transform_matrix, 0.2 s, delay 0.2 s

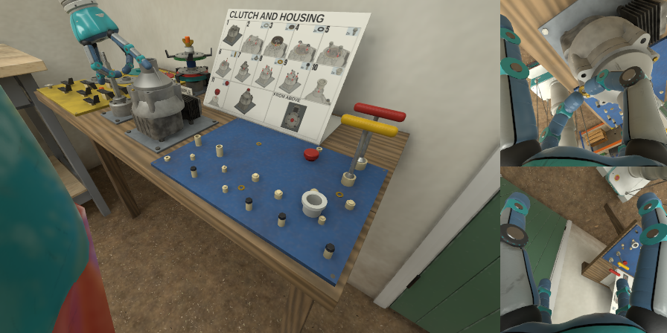R 383 -249 1301, 0 0 -100, 0 100 0, 126, tips 0 -73 123, 72 0 123, 0 72 123, -72 0 123. L 279 645 950, 19 -23 -95, 90 43 7, 7, tips 0 11 111, 86 0 117, 0 -10 111, -85 0 117. Base. Head 47 37. Camera 135 64 1089, 54 58 -61, 73 -68 0
right matrix: -1.000 0.000 -0.001 0.383 0.000 1.000 0.001 -0.249 0.001 0.001 -1.000 1.301; gripper: 0.126; thumb: 0.000 -0.073 0.123; index: 0.072 0.000 0.123; middle: 0.000 0.072 0.123; ring: -0.072 0.000 0.123
left matrix: -0.397 0.898 0.188 0.279 0.870 0.434 -0.235 0.645 -0.293 0.071 -0.954 0.950; gripper: 0.007; thumb: 0.000 0.011 0.111; index: 0.086 0.000 0.117; middle: 0.000 -0.010 0.111; ring: -0.085 0.000 0.117
base: 0.000 0.000 0.000
head: 0.823 0.653

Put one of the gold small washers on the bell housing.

right matrix: -1.000 0.000 -0.001 0.383 0.000 1.000 0.000 -0.249 0.001 0.000 -1.000 1.301
left matrix: -0.397 0.898 0.189 0.280 0.870 0.434 -0.233 0.644 -0.291 0.072 -0.954 0.942; gripper: 0.000; thumb: 0.000 0.008 0.109; index: 0.090 0.000 0.114; middle: 0.000 -0.008 0.110
head: 0.822 0.652
